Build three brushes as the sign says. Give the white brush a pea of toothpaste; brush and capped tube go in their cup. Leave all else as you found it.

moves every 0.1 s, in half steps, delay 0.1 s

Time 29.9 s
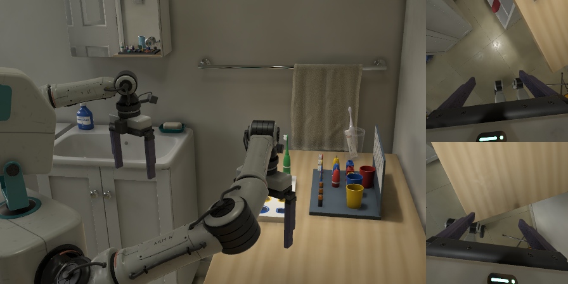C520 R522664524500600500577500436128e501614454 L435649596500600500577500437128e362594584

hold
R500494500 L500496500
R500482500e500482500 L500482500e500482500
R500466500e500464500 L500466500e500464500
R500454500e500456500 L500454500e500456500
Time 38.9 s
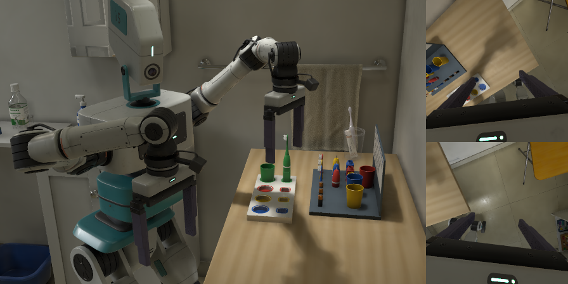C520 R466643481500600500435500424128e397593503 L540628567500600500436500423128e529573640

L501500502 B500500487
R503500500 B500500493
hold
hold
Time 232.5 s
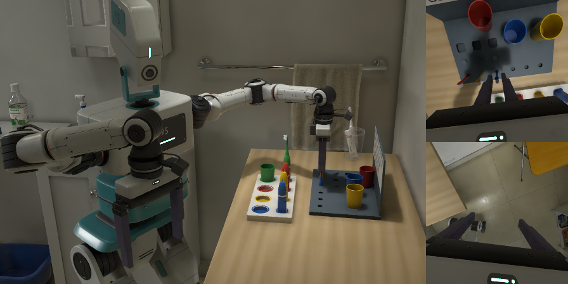C520 R461643479500600500432500426128e392594504 L589686666500600501478501403026e535624718

L500554500
L500530500
L500508500
hold
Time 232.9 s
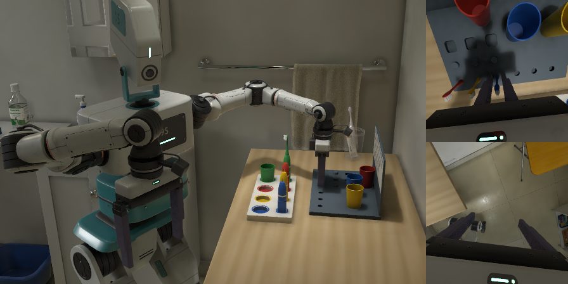C520 R461643479500600500432500426128e392594504 L589697666500600500477500403026e535625718

L500500500500500500474
hold
hold
hold
hold
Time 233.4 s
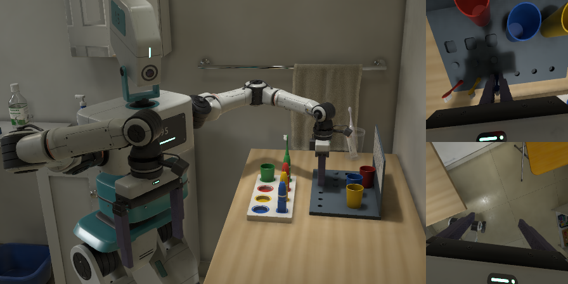C520 R461643479500600500432500426128e392594504 L589698666500600500477500403012e535625718

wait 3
L500472500
L497444497
L490426488500504500500
L479420476500510500500
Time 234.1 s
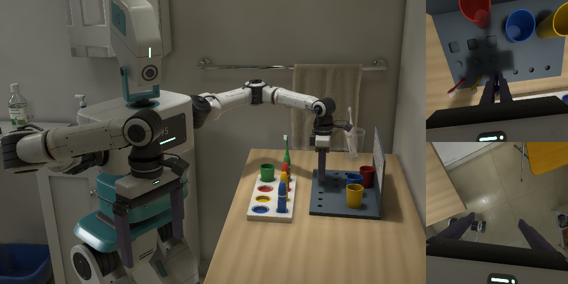C520 R461642479500600500432500426128e392594504 L588691666500600500477500403011e535624718

L462434456500518500500
L446452438501526502500
L440464430501528502500
L437468427500528503500e526508469
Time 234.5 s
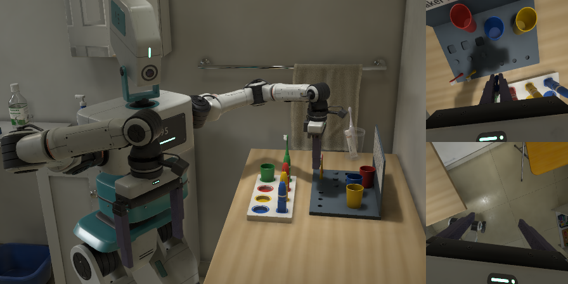C520 R460642479500600500432500426128e392594504 L580677656501600501464501407011e537625716

L436470429498530501500e530506464
L437470427498530501500e533510453
L438468429500528503500e537510444
L437468427500528503500e537500436
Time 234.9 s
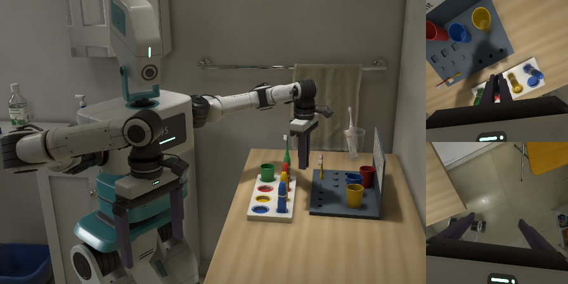C520 R460643479500600500432500426128e392594504 L567670640501600500444501417011e543627707

L437470427500530500500e534486439
L440474430500528500500e530474440
Re500496500 L449486441498524501500e521474450
L461500455498518501500e512482465
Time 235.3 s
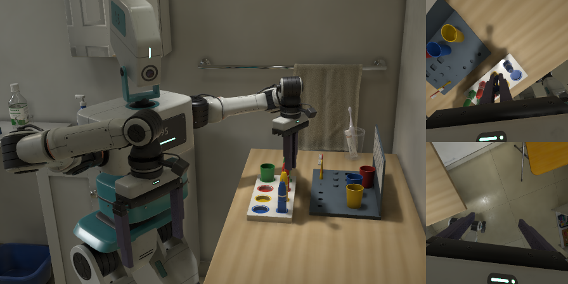C520 R461642479500600500432500426128e392594504 L553663624501600501428501431011e551625693

L476508473498510501500e506490482
L490512488498506501500e500492497
L496510495
hold
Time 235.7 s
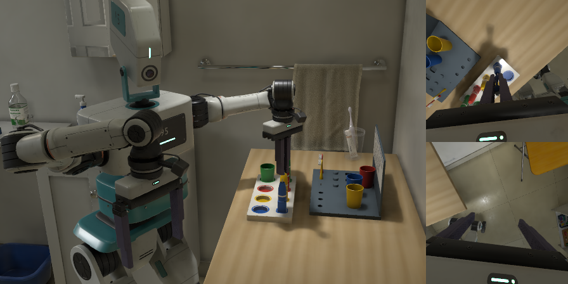C520 R460643479500600500432500426128e392594504 L547664618500600500421501438011e553622688

hold
hold
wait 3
L500504500
L502508499
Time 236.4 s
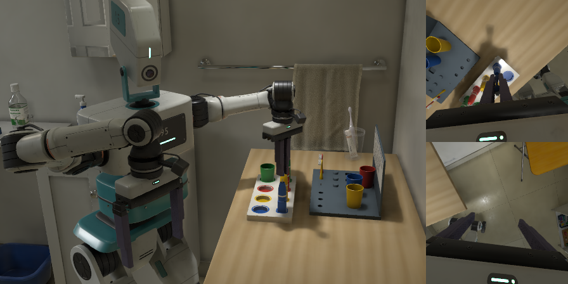C520 R461643479500600500432500426128e392594504 L547665617500600500421500439011e553622688

L502510499
L500510500
L500510500
L500510500
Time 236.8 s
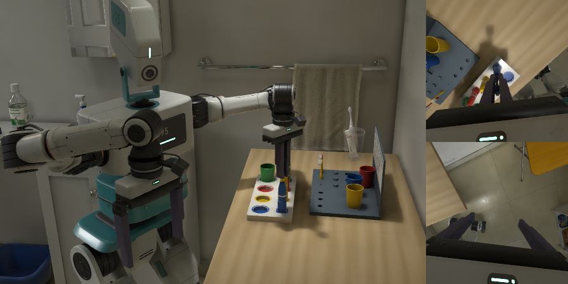C520 R461643479500600500432500426128e392594504 L547667617500600500421500439011e553622688

L500510500
L500510500
L500510500
L500500500
